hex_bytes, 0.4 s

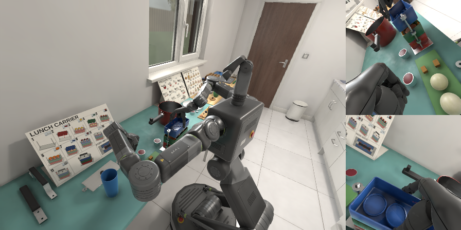R 79 586 874, -14 97 -19, -85 -2 53, 87, tips 15 -7 124, 24 98 127, 6 93 126, -10 43 56, -22 41 51. L -165 641 652, 0 100 0, -45 0 -90, 0, tips 21 -44 80, 18 -48 125, 6 -44 75, -10 -40 66, -22 -39 60. Base. Camera 764, 4 51 86, 100 -9 0

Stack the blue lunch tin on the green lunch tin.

7D97F68B18008008003DF800800800800800800800800800800800800800800800800800800800800800FFF800800800800800800800800800800800800800800800800800800
